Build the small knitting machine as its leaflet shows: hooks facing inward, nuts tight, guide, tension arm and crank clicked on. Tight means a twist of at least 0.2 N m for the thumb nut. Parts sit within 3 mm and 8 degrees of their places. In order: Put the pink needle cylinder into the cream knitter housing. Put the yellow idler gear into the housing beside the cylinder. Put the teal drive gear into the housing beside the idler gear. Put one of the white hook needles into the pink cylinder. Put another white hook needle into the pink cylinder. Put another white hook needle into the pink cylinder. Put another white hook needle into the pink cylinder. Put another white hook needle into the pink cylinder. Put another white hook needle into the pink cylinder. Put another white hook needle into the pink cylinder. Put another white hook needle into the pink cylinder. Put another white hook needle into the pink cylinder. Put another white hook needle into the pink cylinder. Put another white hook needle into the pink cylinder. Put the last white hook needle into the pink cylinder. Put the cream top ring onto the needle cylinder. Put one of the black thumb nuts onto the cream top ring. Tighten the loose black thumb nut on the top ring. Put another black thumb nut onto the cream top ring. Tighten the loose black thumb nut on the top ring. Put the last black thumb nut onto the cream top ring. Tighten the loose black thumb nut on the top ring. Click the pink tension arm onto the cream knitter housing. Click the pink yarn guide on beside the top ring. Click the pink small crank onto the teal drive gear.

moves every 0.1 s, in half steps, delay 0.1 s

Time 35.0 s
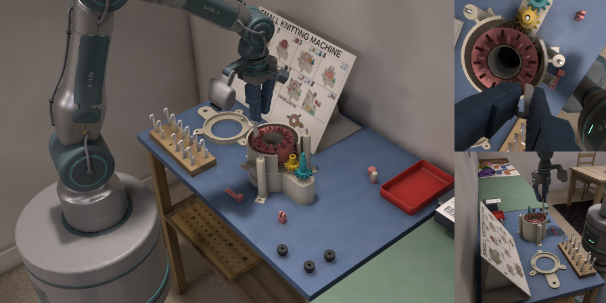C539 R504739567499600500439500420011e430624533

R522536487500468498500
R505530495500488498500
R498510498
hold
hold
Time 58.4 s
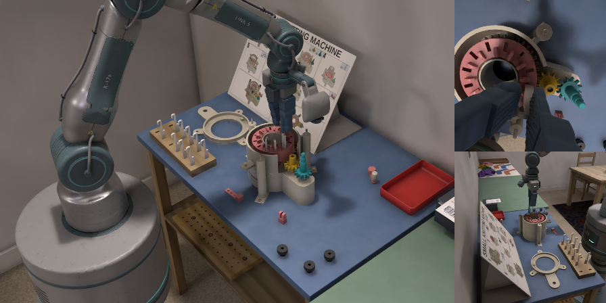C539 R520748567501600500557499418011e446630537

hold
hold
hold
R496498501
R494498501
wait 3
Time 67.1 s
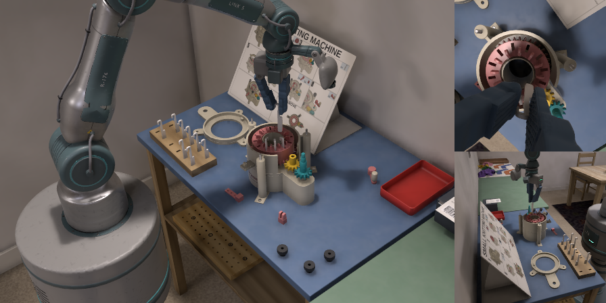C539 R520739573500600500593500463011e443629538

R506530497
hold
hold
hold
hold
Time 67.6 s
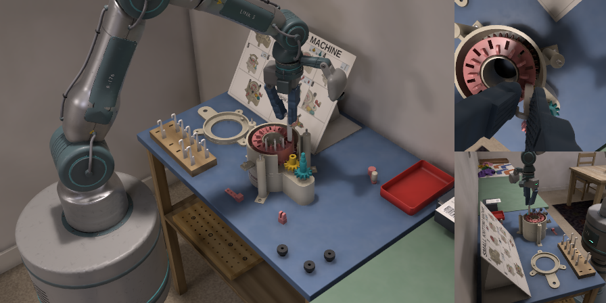C539 R524745572501600500591499459011e447632539

hold
R496498501
R496498503
hold
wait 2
R496504499500502498500
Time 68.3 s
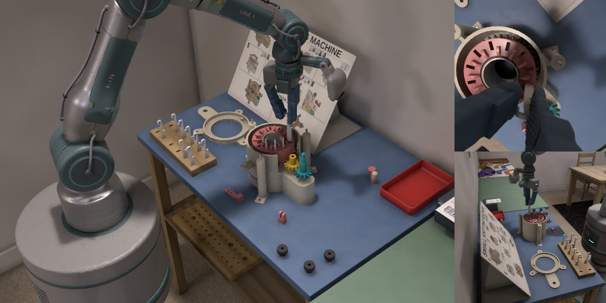C539 R524745572501600500591499459011e447632539

R496512499500504498500
R496514499
R498512500
R498506500
hold
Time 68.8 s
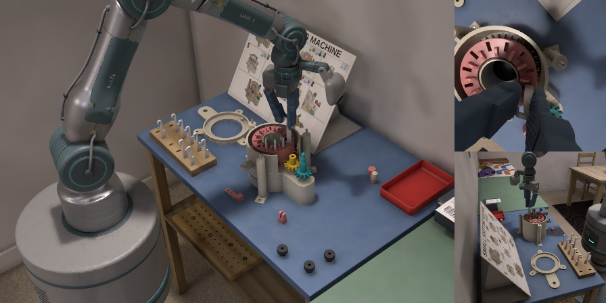C539 R523748572501600500590499457011e448632540

hold
R498514498
R498532500
R498544500
R498542500500498500500
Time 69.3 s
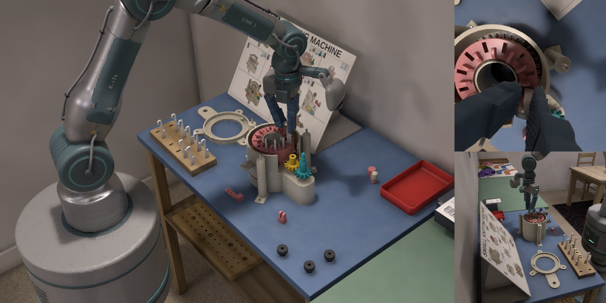C539 R523753572501600500590499457011e450633540

R498536498
R498528500
R498516500
R498506500502500500510
R498498498502500500508
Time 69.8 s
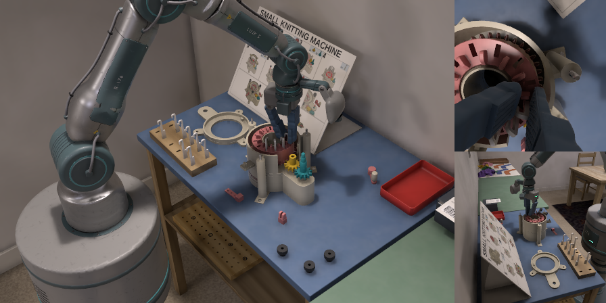C539 R523761572501600500591499458011e454636542

hold
hold
R498498500
hold
hold
R500470498
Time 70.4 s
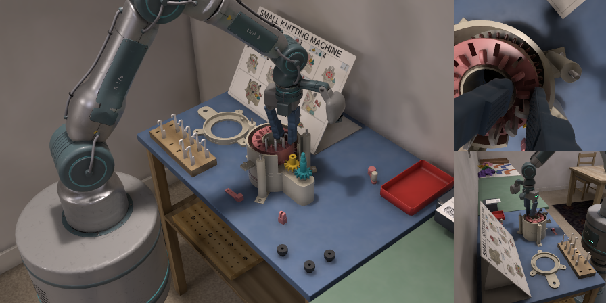C539 R523761572501600501591499458020e454636542

R496442501500498500503
R471434506500488498500
R440450517498476498500
R409480526498464500500
R390508533500456502500
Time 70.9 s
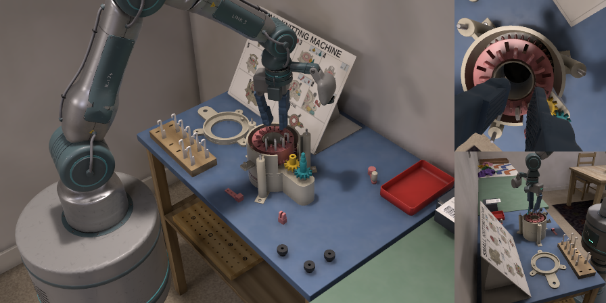C539 R516749574502600500595498469022e445631540

R380522534500452502500
R378524535500452500500
R376524535500452500500
R378526535500452502500
R378526535500452502500
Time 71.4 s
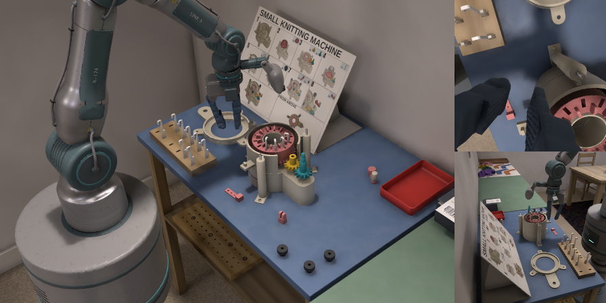C539 R484755584503600500599497512023e430625541

R378526535500452502500
R379526532502452502500
R387528531503456504500
R414536523501466504500
R446542514501480504500
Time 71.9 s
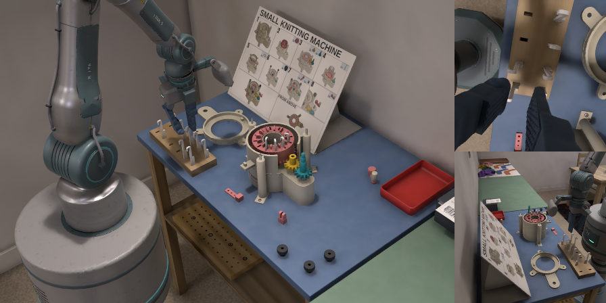C539 R454763593502600500585498552023e420623544

R475528508502492502500
R492510501502498502500
hold
hold
hold
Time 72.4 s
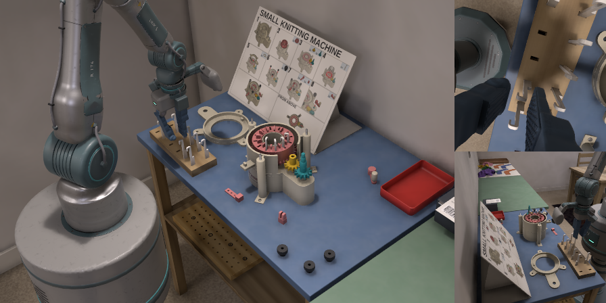C539 R449768595501600501582498557023e420625549

hold
hold
R501498496
hold
hold
hold
